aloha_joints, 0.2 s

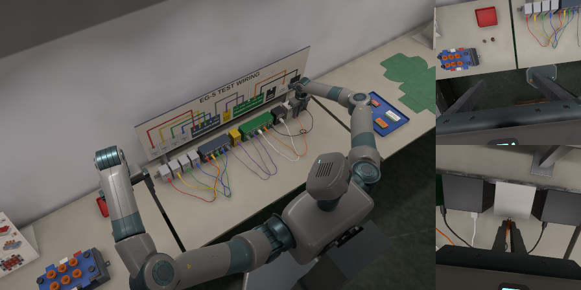R joints 84 51 -103 65 95 -73 14, 686 -506 57, 0 0 -100, -1 -100 0, 10. L joints 0 125 17 91 126 -103 11, 428 550 543, 0 0 -100, 0 -100 0, 128. Torso joints 787. Base. Camera -134 508 1513, 50 -28 -82, -53 -85 -4
[0.004, 2.182, 0.295, 1.590, 2.207, -1.802, 0.190, 1.00, 1.472, 0.889, -1.798, 1.133, 1.650, -1.267, 0.252, 0.08, 0.787, 0.000, 0.000, 0.000]

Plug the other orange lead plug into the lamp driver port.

[0.004, 2.182, 0.295, 1.589, 2.208, -1.802, 0.190, 1.00, 1.468, 0.891, -1.798, 1.135, 1.645, -1.258, 0.242, 0.00, 0.787, 0.000, 0.000, 0.000]
